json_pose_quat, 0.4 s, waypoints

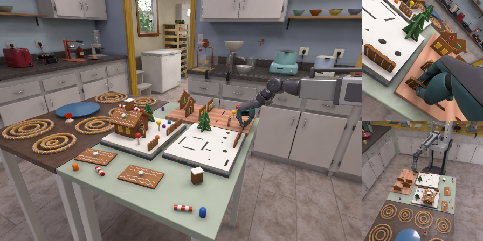R 717 59 28, -1 0 -100, 94 35 -1, 3, tips 15 40 122, 23 59 122, 6 57 123, -8 29 71, -16 30 62. Base. Camera 272 908 452, 66 -63 -41, -69 -73 1
{"arm": {"position": [0.717, 0.059, 0.028], "rotation": [0.002, -0.572, -0.820, 0.002], "gripper": 0.003, "thumb": [0.015, 0.040, 0.122], "index": [0.023, 0.059, 0.122], "middle": [0.006, 0.057, 0.123], "ring": [-0.008, 0.029, 0.071], "little": [-0.016, 0.030, 0.062]}, "base": [0.000, 0.000, 0.000]}

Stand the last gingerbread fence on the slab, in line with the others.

{"arm": {"position": [0.717, 0.060, 0.056], "rotation": [0.002, -0.573, -0.820, 0.002], "gripper": 0.000, "thumb": [0.016, 0.050, 0.118], "index": [0.023, 0.058, 0.122], "middle": [0.006, 0.049, 0.119], "ring": [-0.008, 0.028, 0.066], "little": [-0.016, 0.031, 0.058]}}
